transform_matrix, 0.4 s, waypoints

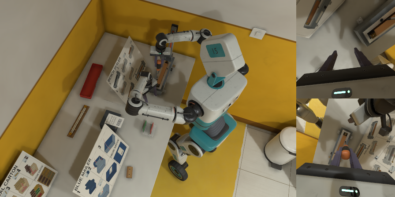R 479 41 248, 0 0 -100, 73 68 0, 29. L 390 187 77, -15 -11 -98, -5 -99 11, 72. Base. Camera -275 925 1788, 34 -36 -87, -68 -73 4
right matrix: -0.680 0.733 -0.001 0.479 0.733 0.680 -0.002 0.041 -0.001 -0.002 -1.000 0.248; gripper: 0.029
left matrix: 0.987 -0.048 -0.153 0.390 -0.064 -0.992 -0.106 0.187 -0.147 0.115 -0.983 0.077; gripper: 0.072
base: 0.000 0.000 0.000

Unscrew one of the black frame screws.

right matrix: -0.281 0.960 -0.001 0.479 0.960 0.281 -0.001 0.040 0.000 -0.002 -1.000 0.246; gripper: 0.000
left matrix: 0.987 -0.048 -0.153 0.390 -0.065 -0.992 -0.106 0.187 -0.147 0.114 -0.982 0.077
